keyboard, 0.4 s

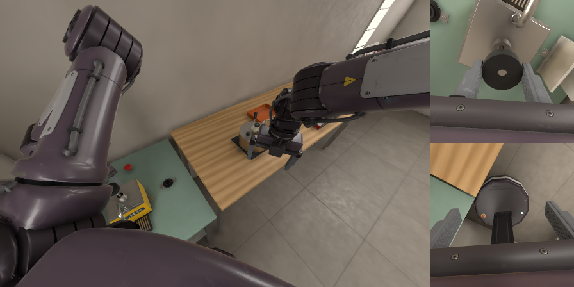R 173 386 270, 0 100 0, 94 0 -34, 110. L -409 539 241, 0 100 0, -58 0 -81, 49. Base. Camera 764, 0 75 66, 100 0 0

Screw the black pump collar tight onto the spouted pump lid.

L> a1 f19 w1 x10
